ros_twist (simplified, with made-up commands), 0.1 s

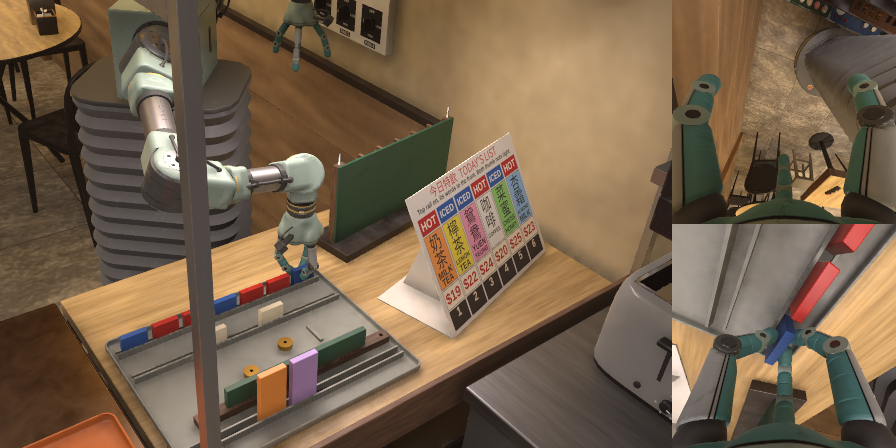R 385 -370 40, 0 1 -100, -66 75 0, 14, tips 0 -16 146, 11 8 146, -12 8 145. L 299 261 288, 0 0 -100, 0 -100 0, 142, tips 0 82 147, 71 -41 147, -71 -41 147. Base. Camera 525 -1626 974, -5 84 -54, 100 9 5

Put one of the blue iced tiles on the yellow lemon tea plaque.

right_twist: {linear: {x: 0.057, y: 0.045, z: 0.154}, angular: {x: 0.00, y: 0.00, z: 0.00}}
right_gripper: {position: 0.001}
right_thumb: {thumb_x: 0.000, thumb_y: 0.000, thumb_z: 0.000}
right_index: {index_x: 0.000, index_y: 0.000, index_z: 0.000}
right_middle: {middle_x: 0.000, middle_y: 0.000, middle_z: 0.000}
left_twist: {linear: {x: 0.000, y: 0.000, z: 0.000}, angular: {x: 0.00, y: 0.00, z: 0.00}}
left_gripper: {position: 0.142}
left_thumb: {thumb_x: 0.000, thumb_y: 0.000, thumb_z: 0.000}
left_index: {index_x: 0.000, index_y: 0.000, index_z: 0.000}
left_middle: {middle_x: 0.000, middle_y: 0.000, middle_z: 0.000}
cmd_vel: {linear: {x: 0.000, y: 0.000}, angular: {z: 0.00}}
